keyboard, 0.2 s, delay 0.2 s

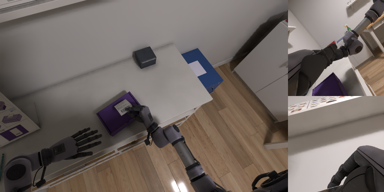R -82 684 233, -91 21 35, 12 -68 72, 0, tips 15 41 124, 21 51 125, 5 44 66, -12 42 58, -27 39 54. L -262 677 47, 38 91 18, -81 42 -40, 28, tips 56 -104 74, 30 -142 99, 5 -153 102, -20 -145 97, -44 -122 85. Base. Camera 1661, 0 91 42, 100 0 0

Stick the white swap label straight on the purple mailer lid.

B -1 0 0.1
